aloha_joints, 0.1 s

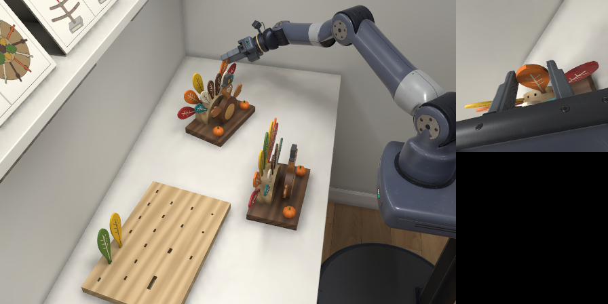R joints 45 79 34 71 48 131, 715 -427 185, 86 14 -48, -24 -73 -64, 43. Torso joints 577. Base. Camera 385 1022 1096, 16 -72 -68, -98 -22 0
[0.781, 1.374, 0.596, 1.239, 0.843, 2.289, 0.39, 0.577, 0.000, 0.000, 0.000]

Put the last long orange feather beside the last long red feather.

[0.779, 1.377, 0.598, 1.244, 0.841, 2.284, 0.29, 0.577, 0.000, 0.000, 0.000]
